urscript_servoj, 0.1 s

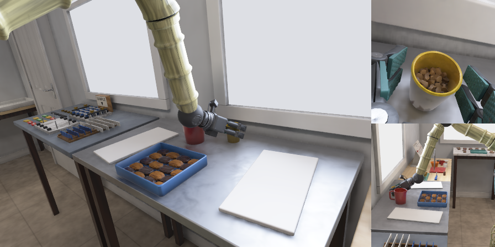R joints 119 4 8 100 -160 -43 -17, 934 -222 49, 85 -15 -50, -18 -98 0, 79. Torso joints 712. Base. Camera 193 -710 391, 67 68 -32, 68 -73 -12
servoj([2.0764, 0.0746, 0.1380, 1.7380, -2.7941, -0.7506, -0.3008])
rq_move(74)
set_torso([0.712])
set_base([0.000, 0.000, 0.0000])

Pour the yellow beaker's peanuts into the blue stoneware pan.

servoj([2.0698, 0.0748, 0.1379, 1.7283, -2.7954, -0.7474, -0.3011])
